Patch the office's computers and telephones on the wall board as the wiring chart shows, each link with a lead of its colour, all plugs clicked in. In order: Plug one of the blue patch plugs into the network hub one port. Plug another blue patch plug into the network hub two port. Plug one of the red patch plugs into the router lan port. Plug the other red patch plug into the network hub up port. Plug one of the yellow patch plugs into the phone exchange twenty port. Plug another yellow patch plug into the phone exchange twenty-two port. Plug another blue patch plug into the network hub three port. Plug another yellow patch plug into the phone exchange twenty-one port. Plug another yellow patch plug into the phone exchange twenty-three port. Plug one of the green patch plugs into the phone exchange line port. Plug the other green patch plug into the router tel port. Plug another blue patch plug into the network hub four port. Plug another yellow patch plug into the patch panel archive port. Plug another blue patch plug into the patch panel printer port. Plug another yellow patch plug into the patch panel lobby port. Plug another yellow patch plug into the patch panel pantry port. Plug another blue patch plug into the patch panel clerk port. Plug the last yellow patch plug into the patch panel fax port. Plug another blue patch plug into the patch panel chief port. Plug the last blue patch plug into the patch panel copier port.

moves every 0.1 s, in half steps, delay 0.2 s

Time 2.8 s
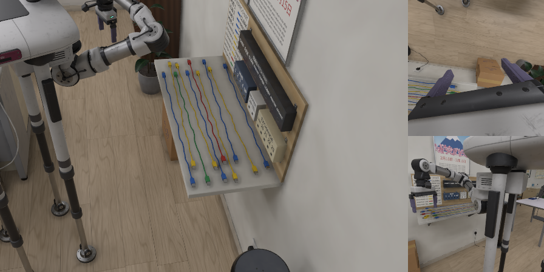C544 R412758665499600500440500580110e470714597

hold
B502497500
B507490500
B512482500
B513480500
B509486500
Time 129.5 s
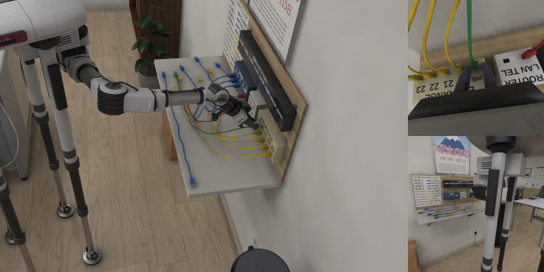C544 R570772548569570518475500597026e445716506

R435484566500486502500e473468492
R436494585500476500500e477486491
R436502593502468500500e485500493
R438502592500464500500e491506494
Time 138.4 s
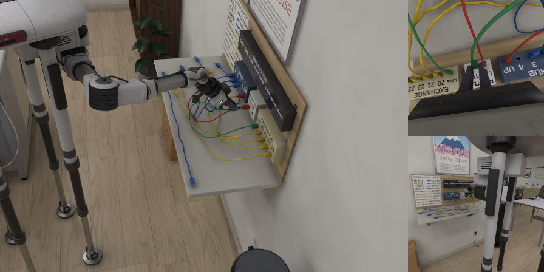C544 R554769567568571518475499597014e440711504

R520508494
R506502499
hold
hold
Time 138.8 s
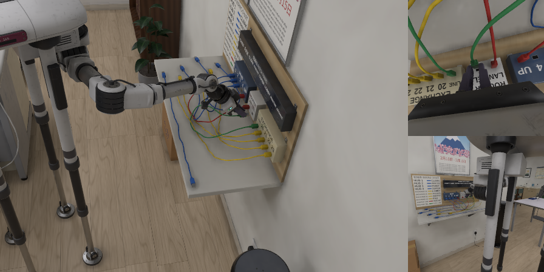C544 R561773564568571518475500597014e445715506

hold
R502500502
R505498503500502500500
R509498504
R509498504
R509500504
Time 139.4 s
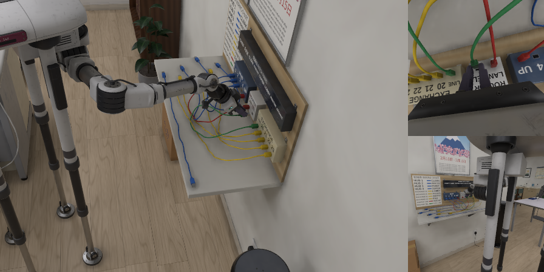C544 R562772564569571517476500597014e445715506

R509500504
R512500502
R512500502
R510500502e509492508
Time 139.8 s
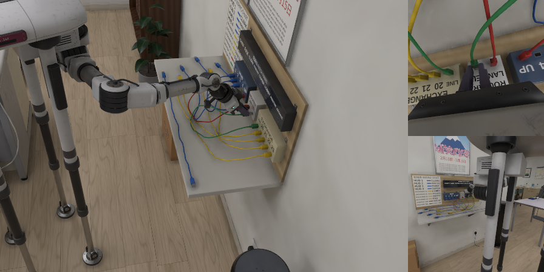C544 R564772565569571517476500597014e447715507

R511500504e509492508
R513500505e509502506
R515500505
R515500505
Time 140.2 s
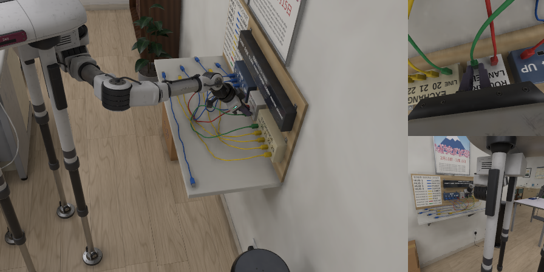C544 R566772566568571517476500597014e449714509

R519500506
R519500506
hold
R510500502
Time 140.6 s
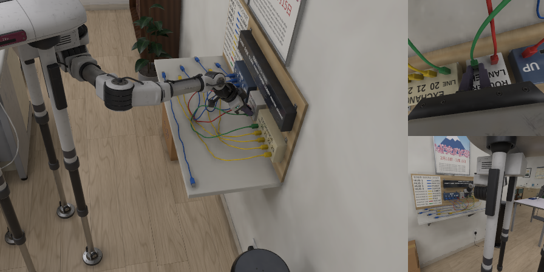C544 R567772566568572517476500597014e451715510

R506500501
R502500500
R498500500
R496500499
hold
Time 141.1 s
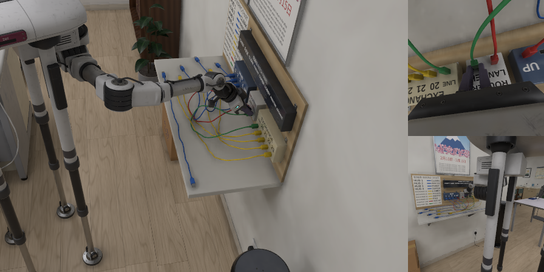C544 R567772566568571517476500597013e450715510

hold
R500500500
hold
hold
hold
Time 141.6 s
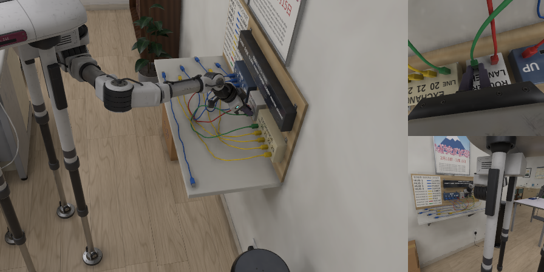C544 R567772566569571517476500597013e450716509

R498500500500500500513
hold
hold
hold
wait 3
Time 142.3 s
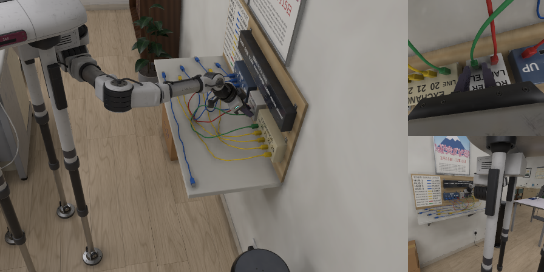C544 R567772566569571517476500597026e450716509

hold
R487486495
R470474488
R453470472500504500500
R443474458500512500500e441470470
R446484446500522500500e448470477
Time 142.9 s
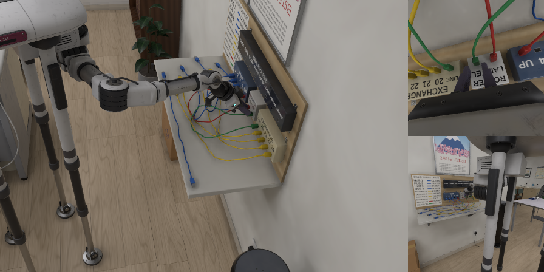C544 R563769564569570517476500597026e447714507

R451494441500532500500
R457502440500538500500
R461504443500538502500
R464504446500536502500e475490491
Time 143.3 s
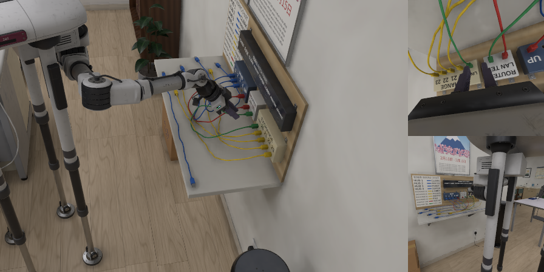C544 R551766552571570504495500600026e435709502

R464502446500538500500e479490494
R464502448500538500500e481492494
R466504448500538500500e488494498
R465504450500538502500
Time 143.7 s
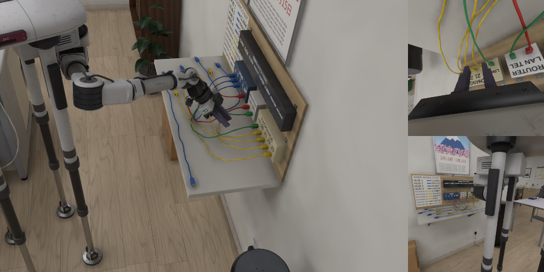C544 R543766540569570484523499597026e429708499

R465504450500538502500
R463502452500538500500
R463504452500536500500e496494501
R465506452500536500500e498492502
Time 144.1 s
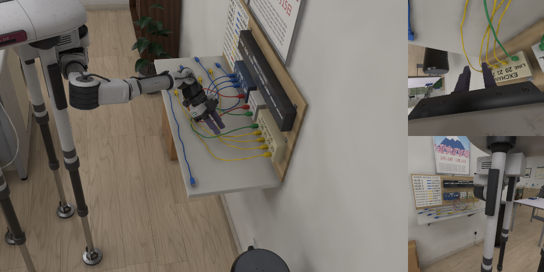C544 R536767529562571465550500587026e427707499

R463508454500538500500e500496502
R463510454500538500500
R461510451500538502500
R461514449500538502500
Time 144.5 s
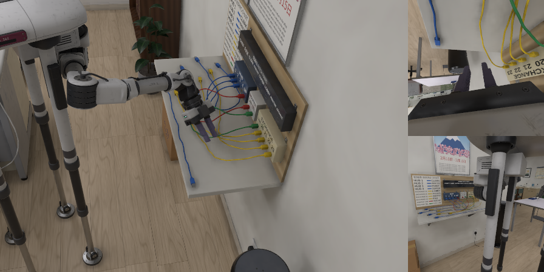C544 R528768519550571450572499570026e425706498

R461520451500538500500e500504498
R461530453500538500500
R463536454500536500500
R470552457500532502500
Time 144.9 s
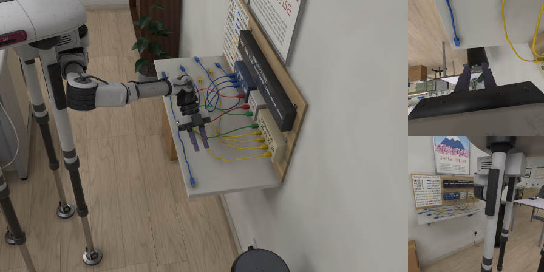C544 R520772508534571438588499547026e425707498

R477562463500528502500e511534496
R489558473500516500500e511530498
R497546485e508524500
R499528494
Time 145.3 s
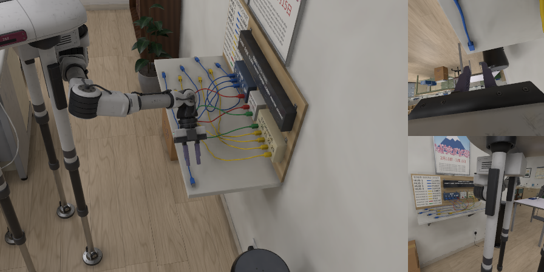C544 R513783499518571432597500526026e426713497

R500510498500500500500
hold
hold
R501510494
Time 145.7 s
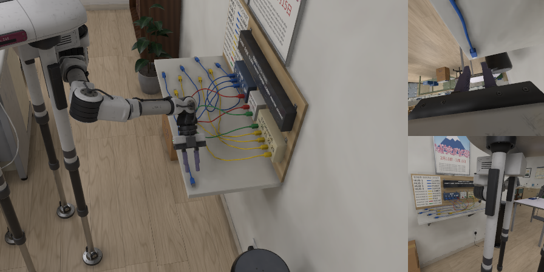C544 R513788498518571432597500525026e427717496

R503522486
R503532484
R502536488
R501532494
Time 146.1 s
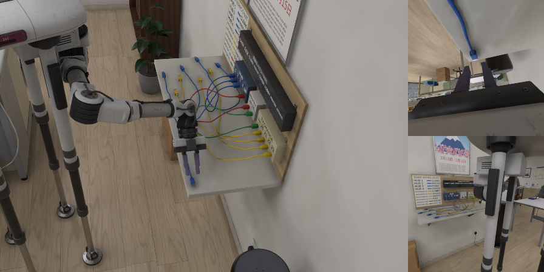C544 R514791496518571432597500525026e427718496

R500524498
R500512500e507502504
R500504500500502500500
hold
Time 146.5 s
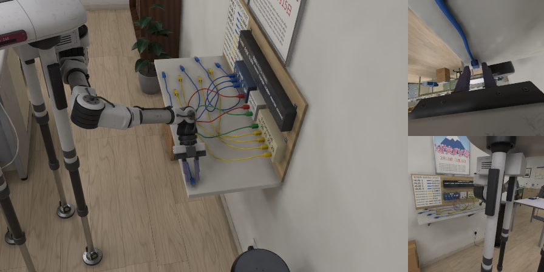C544 R514798495518571432597500525026e428723496

R500500500500500500473
hold
hold
hold
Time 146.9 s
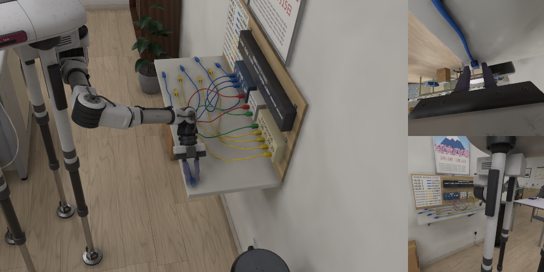C544 R514798495518571431597500525026e428722496

hold
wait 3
R494482501
R489462502500498500500
R488440508500492500500e473460494
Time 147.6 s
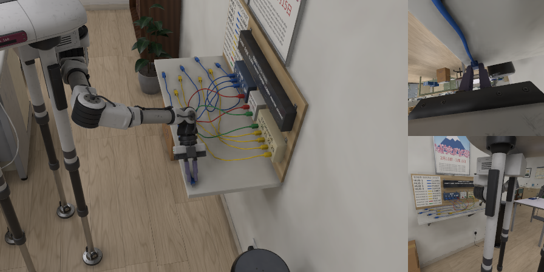C544 R514798495518571431597500525013e428722496

R494424519500484500500e472446498
R503418535500474500500e469446500
R512422549500468500500e475450503
R520434561500464500500e486456507
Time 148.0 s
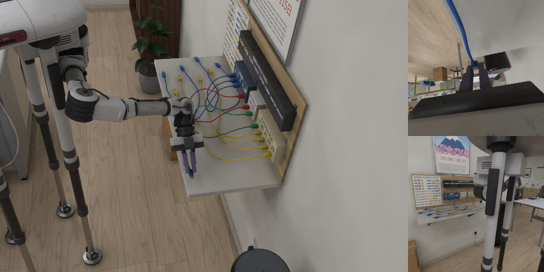C544 R512786497522571433595500531013e423714495

R525448568500464500500
R528462573500464500500
R529470575500464500500e505484505
R528476575500464500500e511484508
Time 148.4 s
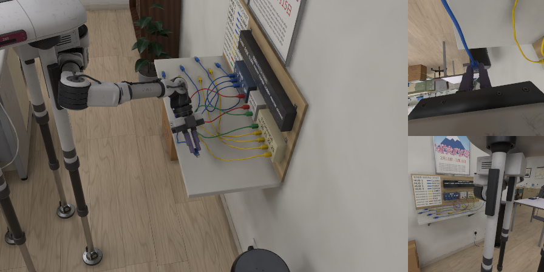C544 R516771509538571440584500554013e420705497

R528480575500464500500e511490506
R528486575500464500500e513496505
R528490575500464500500e515498505
R528492575500464500500e517500506
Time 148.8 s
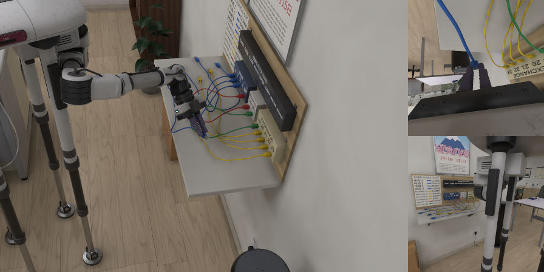C544 R522765526553571453567500574013e422702498

R527494577500462500500e517502506
R527496577500462500500e519504506
R527498579502464500500e523506507
R527500579502464498500e527506510
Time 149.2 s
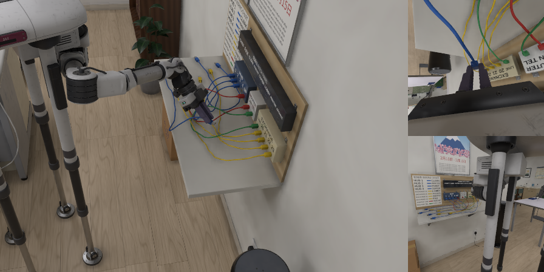C544 R528764542563571469544500590013e426702500

R526500581500464498500
R524502581500464500500
R526504585500464500500
R529506588500464500500e543510519
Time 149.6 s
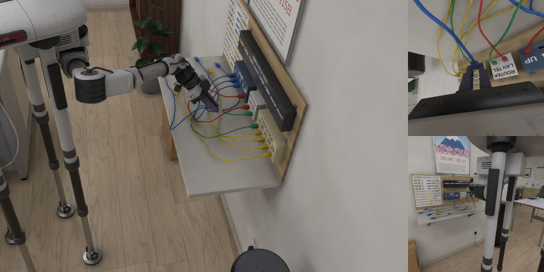C544 R533763560570570487518500598014e432703502

R530510592500464500500e548508524
R534516595502464500500e553514529
R538522594502466500500e557520532
R543526580500480498500e563526540
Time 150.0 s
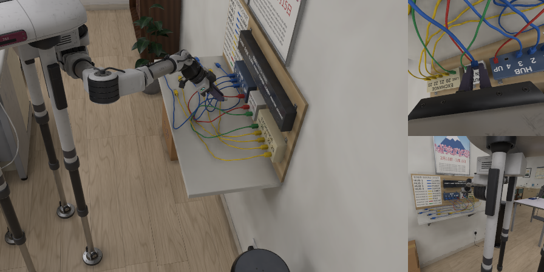C544 R539765579570571506491500600014e441706506

R544526564500492498500e561528541
R537522546e548520536
R529514528
R514508513
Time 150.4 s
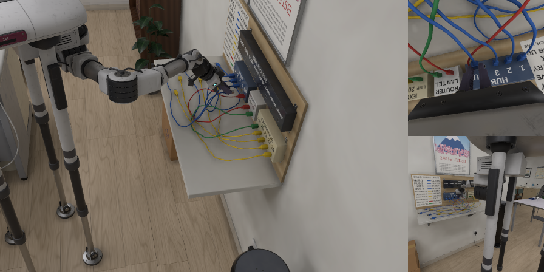C544 R548770596569570518475500597014e454711514

hold
hold
hold
hold
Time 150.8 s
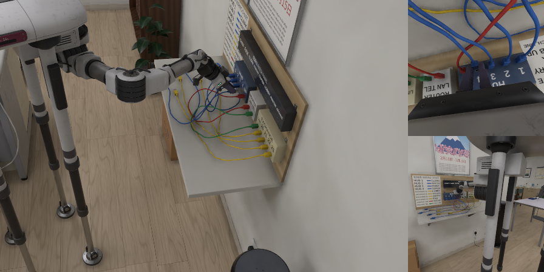C544 R552773600569570518475500597014e459713518

R504500501
R508500502500502502500
R509500504
R509500504
R510500502
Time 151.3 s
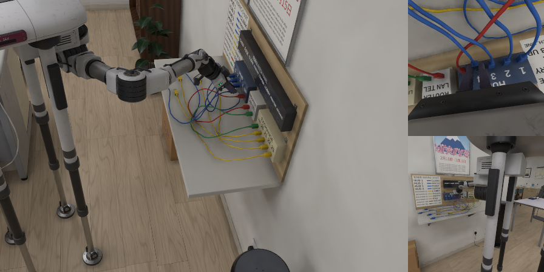C544 R553773601568571517476500597014e459713518

R512500502
R512500502
R512500502
R510500502
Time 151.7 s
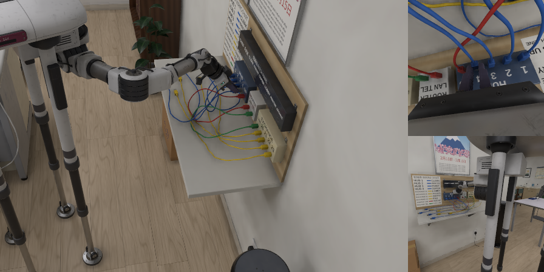C544 R555773601568571517476500597014e461713520

R512498502
R514498503
R514498503
R516498503
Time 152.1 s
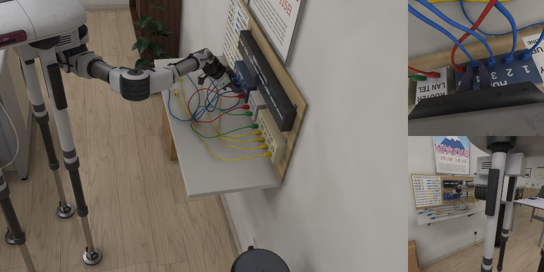C544 R557773602568571517476500597014e462713521

R520498504
R520500504
hold
R510498502
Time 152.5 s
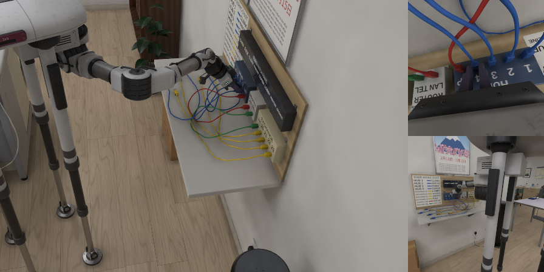C544 R558773602567572517476500597014e463714522

R506498501
R502498500501500496500
R498498500
R496498499e496494497
hold
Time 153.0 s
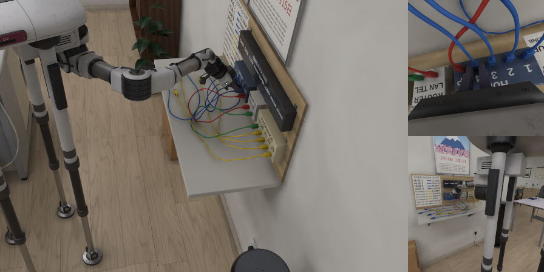C544 R558773602568571517476500597013e463714522

hold
hold
R500500500
hold
hold
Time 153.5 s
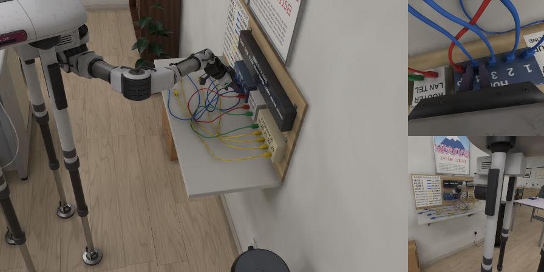C544 R558773602569571517476500597013e463713522

hold
R498500500500500500513
hold
hold
hold
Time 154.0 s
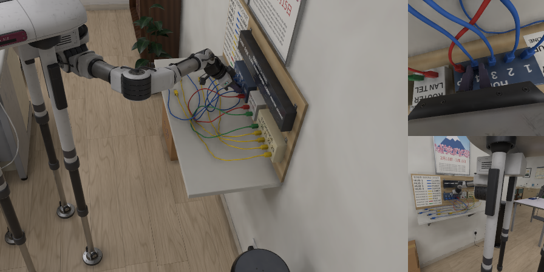C544 R558773602569571517476500597015e463713522

hold
hold
R486486499
R468474498500498500500
R450470506500494500500
